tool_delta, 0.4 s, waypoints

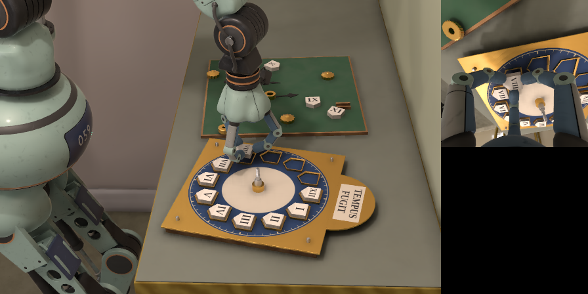R 7 746 1042, 0 100 0, 53 0 -85, 27, tips 0 -24 133, 18 9 132, -18 9 132. Base. Camera 781, -3 57 82, 100 5 0

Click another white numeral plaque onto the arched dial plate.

R500500509500500501485t500509495i493491494m506494495 B500500500
